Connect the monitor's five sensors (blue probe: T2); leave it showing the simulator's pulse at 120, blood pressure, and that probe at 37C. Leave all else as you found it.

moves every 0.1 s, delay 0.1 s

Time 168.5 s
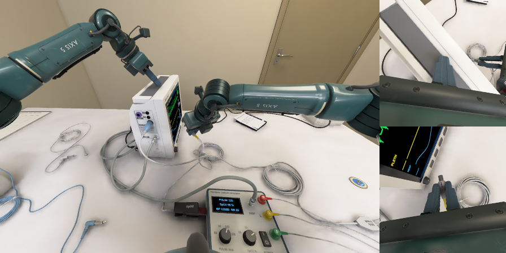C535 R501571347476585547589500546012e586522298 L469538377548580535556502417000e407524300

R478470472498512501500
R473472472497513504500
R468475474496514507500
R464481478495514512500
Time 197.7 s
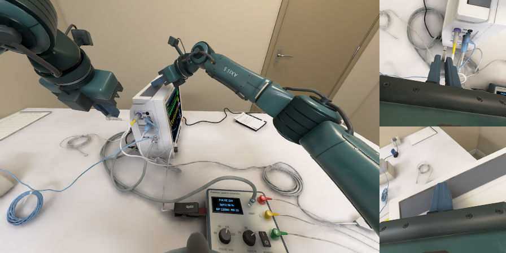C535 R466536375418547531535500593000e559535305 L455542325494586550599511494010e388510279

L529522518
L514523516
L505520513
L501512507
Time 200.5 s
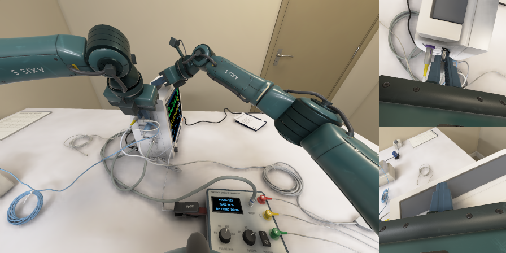C535 R466536375416544532536499593000e561536306 L464552338495586550599510494010e396511288

hold
hold
L500501505
L501501509
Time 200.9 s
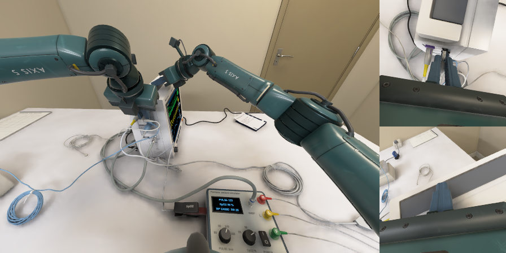C535 R466536375416545532536499593000e561536306 L464552339494586550599510494010e397511288

L501501510
L501501510
hold
L500501505
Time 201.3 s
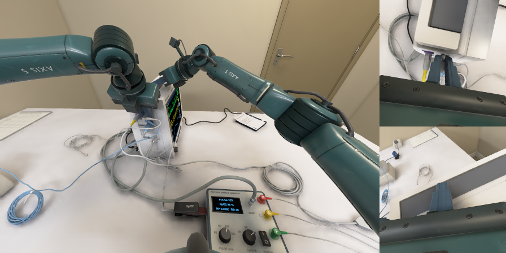C535 R466536375416545532536499593000e561536306 L464552341494587550599510494010e398512290

hold
hold
L500501504501500500510
hold
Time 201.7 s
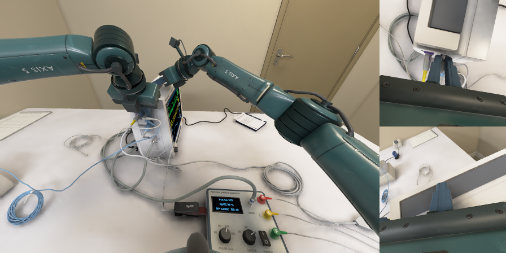C535 R466536375416545532536499593000e561536306 L464552342494586550599510494012e398512290

hold
hold
L499497501499500499500
L499490495498500498500
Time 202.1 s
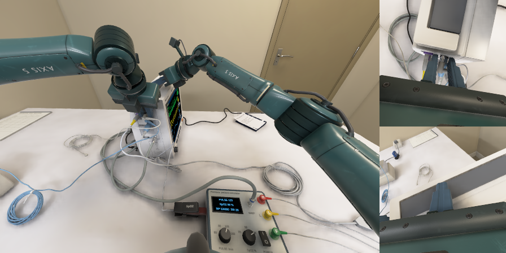C535 R466536375416545532536499593000e561536306 L464551341495587550599510494020e398511289

L499490486494500497480
L498497478488500495500
L498506479487500494500
L498513487492500495500
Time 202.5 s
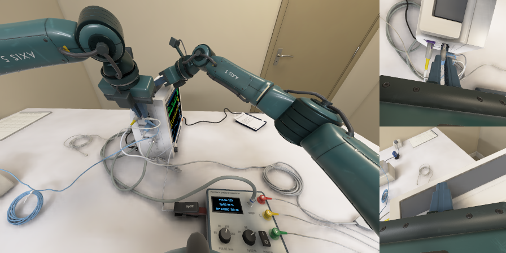C535 R466536375416545532536499593000e561536306 L463550333501593538600502493000e395512287

L499514496496500498500
L500510505
L500505511
L500502512
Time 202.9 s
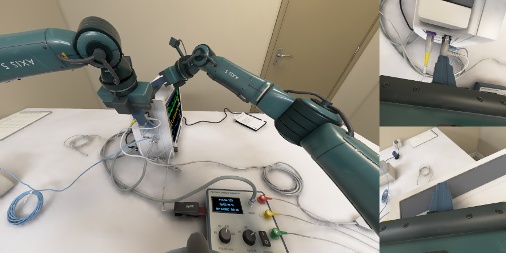C535 R466536375416545532536499593000e561536306 L463554333502594534600500492000e394514288

L500501515
L501501518
L501501515
hold
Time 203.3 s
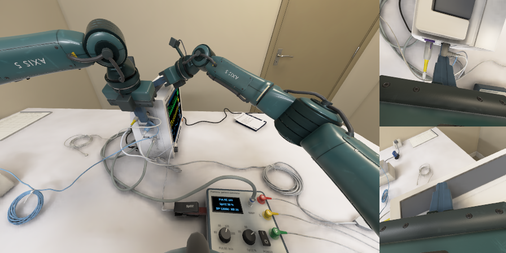C535 R466536375417545532536499593000e561536306 L464554336502594533600500492000e396514290

hold
hold
R501501503 L499493500e498494495
R505488504498502498500 L498482491e496489490
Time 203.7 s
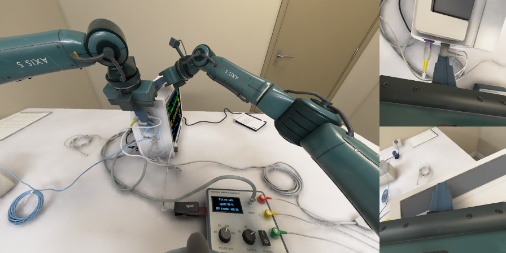C535 R467536375417547532536500593000e560535305 L464551335502594533600500492000e396513288

R516473510500507501500 L495466484
R530466516502512504540 L488453483502499500540
R543481525504516506540 L468463487503499500540
R548502529504518507540 L448483492503499500540
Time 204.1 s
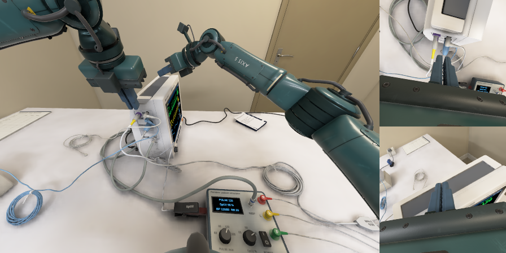C535 R478525381421541546550500587011e568531304 L457537329502593536600500493013e391509281

R545523525504518506540 L437494494504499500540
R539536518504516505540 L437497494505500500538
R535544514503514504540 L437497494505500500500e469525459
R533546512502513503540 L436498494504499500500
